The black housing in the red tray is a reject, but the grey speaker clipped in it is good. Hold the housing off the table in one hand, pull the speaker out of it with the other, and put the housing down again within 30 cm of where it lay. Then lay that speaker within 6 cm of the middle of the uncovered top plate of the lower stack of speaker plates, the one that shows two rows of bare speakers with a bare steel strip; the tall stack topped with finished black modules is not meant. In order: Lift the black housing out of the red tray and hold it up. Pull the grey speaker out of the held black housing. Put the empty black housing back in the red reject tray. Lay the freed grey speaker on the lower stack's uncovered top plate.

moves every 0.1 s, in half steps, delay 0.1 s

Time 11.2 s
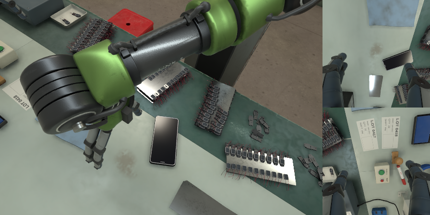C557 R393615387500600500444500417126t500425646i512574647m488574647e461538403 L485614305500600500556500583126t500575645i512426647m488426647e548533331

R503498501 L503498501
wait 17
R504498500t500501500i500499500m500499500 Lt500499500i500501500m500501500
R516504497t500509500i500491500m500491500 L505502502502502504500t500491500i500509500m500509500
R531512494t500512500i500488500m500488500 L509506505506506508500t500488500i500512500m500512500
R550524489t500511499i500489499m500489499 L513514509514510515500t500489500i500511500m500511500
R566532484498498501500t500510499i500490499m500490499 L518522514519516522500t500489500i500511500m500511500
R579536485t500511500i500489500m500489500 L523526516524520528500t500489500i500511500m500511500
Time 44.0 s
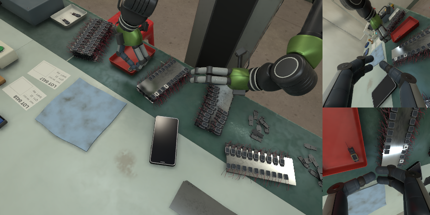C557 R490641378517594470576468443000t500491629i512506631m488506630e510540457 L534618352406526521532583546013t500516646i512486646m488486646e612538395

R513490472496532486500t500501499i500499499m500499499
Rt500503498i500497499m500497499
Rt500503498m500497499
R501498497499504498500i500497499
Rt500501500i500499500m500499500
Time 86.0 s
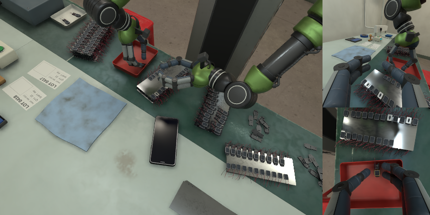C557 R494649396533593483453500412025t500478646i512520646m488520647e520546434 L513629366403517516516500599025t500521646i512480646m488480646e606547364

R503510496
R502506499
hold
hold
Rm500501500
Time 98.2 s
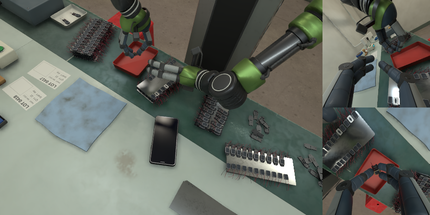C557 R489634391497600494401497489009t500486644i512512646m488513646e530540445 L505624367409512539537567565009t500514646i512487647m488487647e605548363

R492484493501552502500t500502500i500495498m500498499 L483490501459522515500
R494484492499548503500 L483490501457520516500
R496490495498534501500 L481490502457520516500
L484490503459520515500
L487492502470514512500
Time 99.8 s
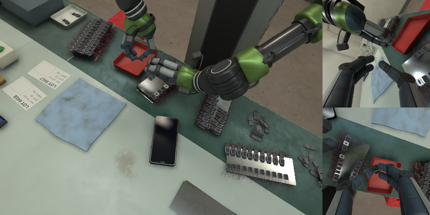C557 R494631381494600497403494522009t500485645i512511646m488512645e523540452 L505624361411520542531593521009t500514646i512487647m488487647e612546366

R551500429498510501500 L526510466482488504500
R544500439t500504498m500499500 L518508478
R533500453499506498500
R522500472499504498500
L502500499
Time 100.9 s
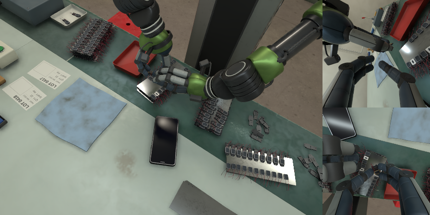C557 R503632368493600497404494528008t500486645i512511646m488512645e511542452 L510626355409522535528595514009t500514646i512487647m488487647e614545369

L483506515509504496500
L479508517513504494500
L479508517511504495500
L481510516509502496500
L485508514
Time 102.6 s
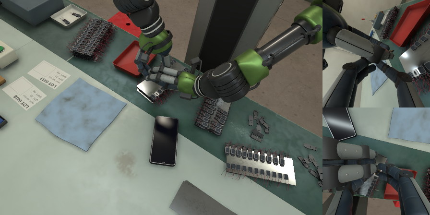C557 R503632368493600497404494528008t500486644i512511646m488511645e511542452 L504628360410522538532592521000t500508645i512493646m488493646e610547364

Lt500496499i500504499m500503499
Li500502500m500501500
hold
hold
Li500502499m500502499
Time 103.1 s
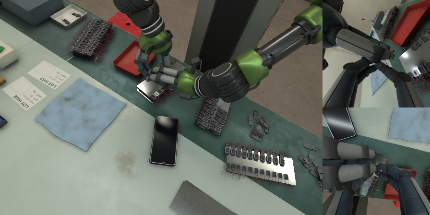C557 R503632368493600497404494528008t500486645i512511646m488511645e511542452 L504628360410522538532592521000t500505645i512495646m488495646e610547364

hold
hold
hold
Lt500498499i500502499
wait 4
Lt500502500i500498500m500498500
Lt500506501i500495500m500495501
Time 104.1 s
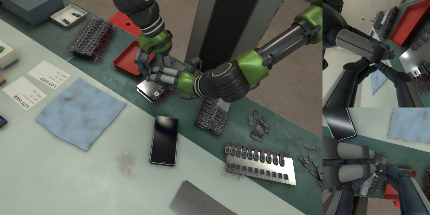C557 R503632368493600497404494528008t500486645i512511646m488511645e511542452 L504628360410522538532592521000t500506644i512495646m488495646e610547364

Lt500506501i500494500m500494501
Lt500505501
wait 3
L501500502
L502502504
L503502505
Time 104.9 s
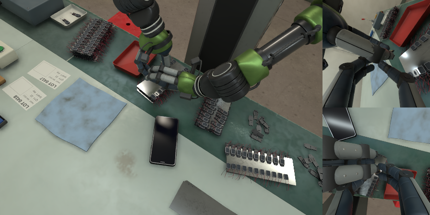C557 R503632368493600497404494528008t500486645i512511646m488511645e511542452 L504628360410522538532593521006t500512646i512489646m488490647e610547364

Rt500504499m500499500
hold
hold
hold
Lt500495500i500504500m500505500
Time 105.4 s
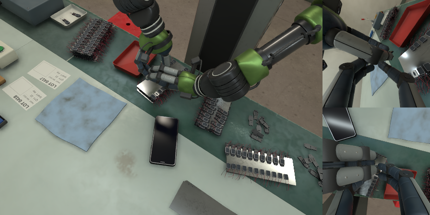C557 R503632368493600497404494528008t500486645i512511646m488511645e511542452 L504629360410522538532593521006t500512646i512489646m488490647e610547364

L500500500
Lt500495500i500504500m500505500
Lt500496500i500504500m500503500
Lt500497499i500501500m500502499
Lt500495497i500504498m500504498
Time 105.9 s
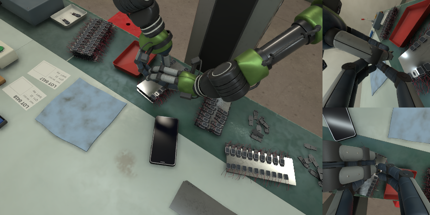C557 R503632368493600497404494528007t500486645i512511646m488510645e511542452 L504629360410522538532592521000t500507646i512493647m488495647e610547364

Lt500497498i500502499m500502499
Li500503499m500503499
hold
hold
Lt500497499
hold
hold
Li500503499
hold
Lm500503499
Lt500496499
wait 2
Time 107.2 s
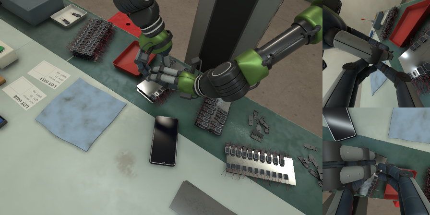C557 R503632368493600497404494528007t500486645i512511646m488510645e511542452 L504629360410522538532592521000t500505645i512494646m488497646e610547364

Rt500502499i500497499 Lt500496498i500504498
Rt500499500i500499500 Li500505498m500504499
Rt500498500i500502500m500502500
Rt500497500i500503500m500503500 Lt500496498m500504498
Rt500497500i500504500m500505500 Lt500495498i500504499
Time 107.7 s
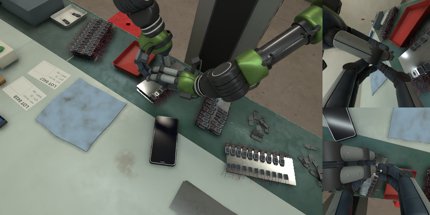C557 R503632368493600497404494528011t500484645i512513646m488512645e511542452 L504629360410522538532592521000t500505645i512497645m488497646e610547364

Rt500491500i500511500m500511501 Lt500495498i500502499m500504498
Rt500491500i500511500m500511501 Lt500494498m500505498
Li500503499
hold
Rm500502500 Lt500495498i500502499m500504498
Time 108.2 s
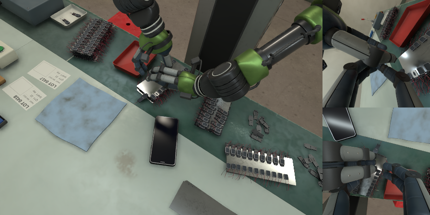C557 R503632368493600497404494528033t500474645i512525646m488524646e511542452 L504629360410522538532592521000t500504645i512496646m488496646e610547364

Lt500496498i500502499
Lt500499499i500499500m500501499
Li500500501
Lt500498499i500501500m500502499
Lm500503499
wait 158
Rt500505500i500496500m500496500 L513498485m500502499
R500500500 L529496468500502500500t500501500i500498500m500499500
R498502496499494503500t500505500i500496500m500496500 L548494451498504492500t500506500i500495500m500495500
R494504492496488506500t500502500i500499500m500499500 L561490447499508483500t500508500i500493500m500493500
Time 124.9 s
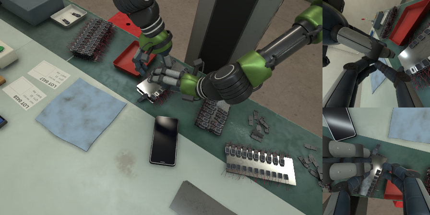C557 R503632368493600497404494528025t500479645i512521646m488521646e510542452 L508628357411523539533592521000t500506645i512494646m488495646e610547367

R488508484494476510500t500505498i500497499m500497499 L557490457498512472500t500507501
R483510477493466512500t500501500i500499500m500500501 L551492471499516465500
R478514473489460514500t500503499i500498500m500498500 L541492485496518460500m500498500
R475516470490456516500t500503499i500497499m500497499 L537494489497520457500
R475516470488454517500t500498501i500499501m500499500 L536494492496520455500
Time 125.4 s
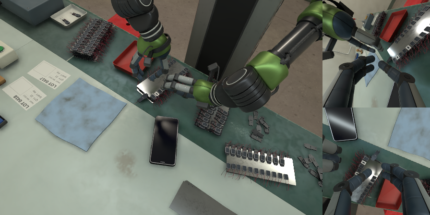C557 R500634363487598489401487507019t500483644i512519646m488519646e509543448 L518627351422542547554583515007t500513646i512489646m488489646e609546370

R476514469490452516500 L534494493497518457500
R481512469490452516500i500501501 L529494495496516464500
R485512469491450513500 L523494498497512470500
R487512468491450513500 L515496499498508481500
R487512468491450513500
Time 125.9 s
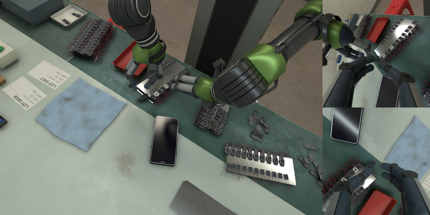C557 R496637357483596476406477476022t500480646i512519647m488519646e508545443 L524627350439559553573568507008t500513646i512489646m488488646e607547367

R490512469493450512500
R493510470494450510500
R496510473495450509500
R497510475494450507500
R499510474494450507500
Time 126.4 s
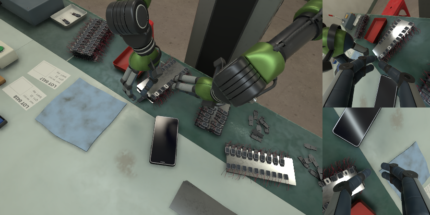C557 R494639351486593466421469447022t500480646i512519647m488519646e506547437 L524627350441560554574567507008t500513646i512489646m488488646e607547367

R500510476494450507500
R500512478496450506500
R504512480498448505500
R505512482497448504500
R506510484499448503500
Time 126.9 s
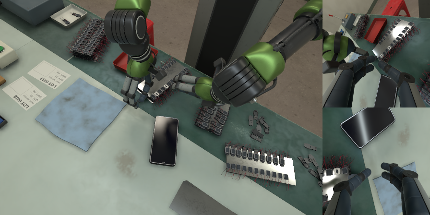C557 R494641346495592460445464425022t500480646i512519647m488519646e505548431 L524627350441560554574567507008t500513646i512489646m488488646e607547367

R507512486499448503500
R507510486501448502500
R509512491502448499500
R507510492502450499500
R509512496504450498500
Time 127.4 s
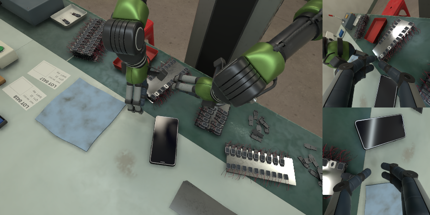C557 R496644343509592461475464410022t500480646i512519647m488519646e503548425 L524627350441560554574567507008t500513646i512489646m488488646e607547367

R508512498504450498500
R509510500505448497500
R509510500505448496500
R508510503506448495500
R508510507506450495500
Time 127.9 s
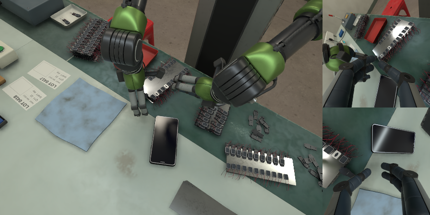C557 R498646343524592469507467406022t500480646i512519647m488519646e502549419 L524627350441560554574567507008t500513646i512489646m488488646e607547367

R507508510508450494500
R505508511508450494500
R505506511510450493500
R504506514512450492500
R501504517511450490500
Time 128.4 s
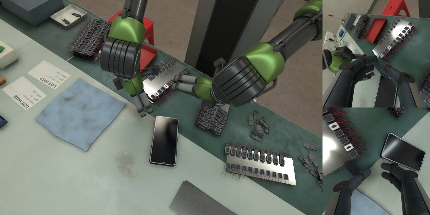C557 R499648346536592485537471411022t500480646i512519647m488519646e500548412 L524627350441560554574567507008t500513646i512489646m488488646e607547367

R500502518513452490500
R499502521513452490500
R499500521515452489500
R495498522515452489500
R493496523516452488500
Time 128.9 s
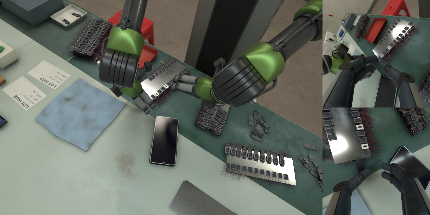C557 R499648350544589507562475426022t500480646i512519647m488519646e499547404 L524627350441560554574567507008t500513646i512489646m488488646e607547367

R491494522516454488500
R489492523518454487500
R489490523518456487500
R489488523518458487500
R493490517514470491500
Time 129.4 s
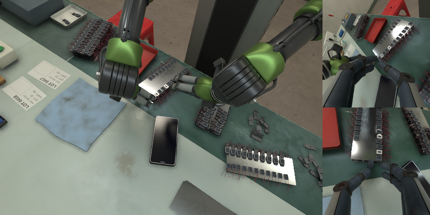C557 R497647354546583531580476445022t500480646i512519647m488519646e498546396 L524627350441560554574567507008t500513646i512489646m488488646e607547367

hold
R498498505
hold
hold
hold
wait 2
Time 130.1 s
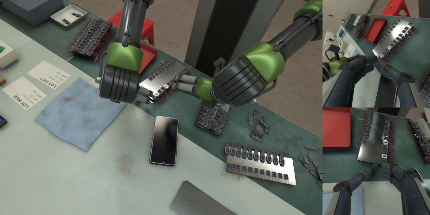C557 R496646356545581538583477450022t500480646i512519647m488519646e498545394 L524627350441560554574567507008t500513646i512489646m488488646e607547367

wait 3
R500498504501494497500
R498496505503490496500
R498496505505490496500
hold
R499498503502496499500
hold
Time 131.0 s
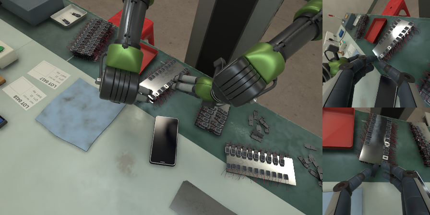C557 R496646356545579541585476454022t500480646i512519647m488519646e497545393 L524627350441560554574567507008t500513646i512489646m488488646e607547367

R501500502
hold
Rt500501500i500499500
R501508502499500498500t500504499i500497499m500498500
R500518504499502494500t500502500i500498500
R498528505498502492500t500503499i500497499m500498499
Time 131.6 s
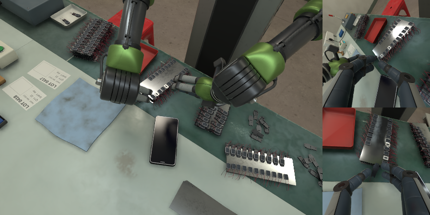C557 R496646357545579542586475454019t500482645i512518646m488518646e497545392 L524627350441560554574567507008t500513646i512489646m488488646e607547367

R499530507498502492500t500500501i500499500m500499500
R498526505t500499500
R500518504t500499500
hold
R501504502
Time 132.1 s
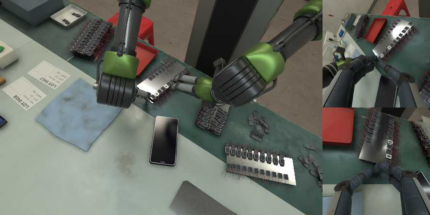C557 R496651357549577541584472454018t500482645i512516646m488517646e495543387 L524627350441560554574567507008t500513646i512489646m488488646e607547367

hold
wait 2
R501502502
R500504500t500500501
hold
Rt500499501
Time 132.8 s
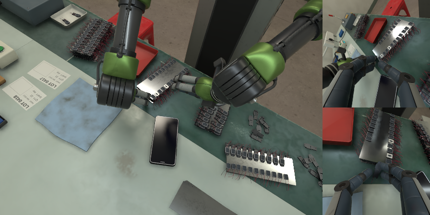C557 R495652357548577541584472454016t500483645i512516646m488517646e495543386 L524627350441560554574567507008t500513646i512489646m488488646e607547367

hold
Rt500498501
Rt500497501
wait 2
R503504501t500504500i500496500m500495500
hold
Ri500496500m500495500
R503502501t500504500i500496500m500495500
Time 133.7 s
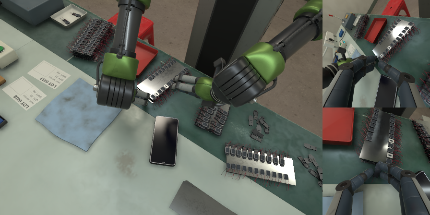C557 R495652357548577541584472454009t500487645i512514646m488513646e495542386 L524627350441560554574567507008t500513646i512489646m488488646e607547367

Rt500499500i500495500m500495500
Rm500499500
Ri500494500
Ri500494500
Rt500499500i500499499m500499499
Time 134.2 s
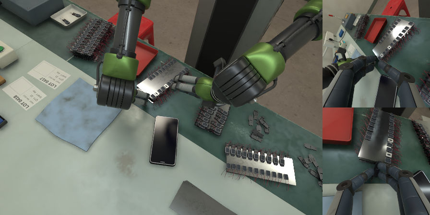C557 R496652357549577541584472454007t500487645i512511647m488511647e495542386 L524627350441560554574567507008t500513646i512489646m488488646e607547367

Rt500502500i500497498m500496499
Rt500504498i500495497m500495498
Rt500504499
Ri500497499
hold
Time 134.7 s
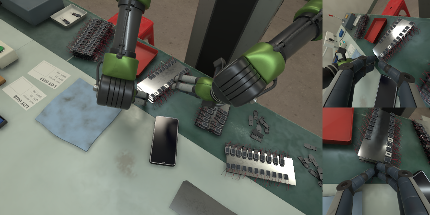C557 R496652357549577541584472454004t500488644i512509646m488509646e495542386 L524627350441560554574567507008t500513646i512489646m488488646e607547367

hold
hold
hold
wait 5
R501500502
R501496502
